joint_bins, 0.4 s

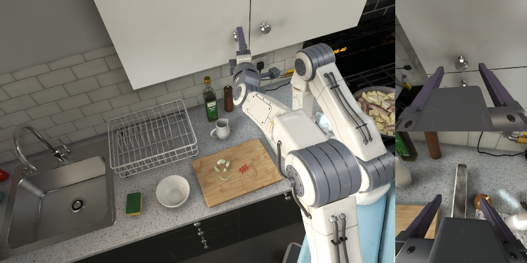R joints 40 56 137 4 -61 1, 609 -482 128, 53 -53 -67, -71 -71 0, 80. L joints -45 27 87 145 29 -58, 729 -352 615, 49 -87 0, 0 0 100, 73. Torso joints 942. Camera 441 303 1088, 39 -49 -78, -86 -49 -13

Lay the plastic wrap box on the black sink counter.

128 128 128 128 128 128 255 136 101 170 129 144 123 255 128
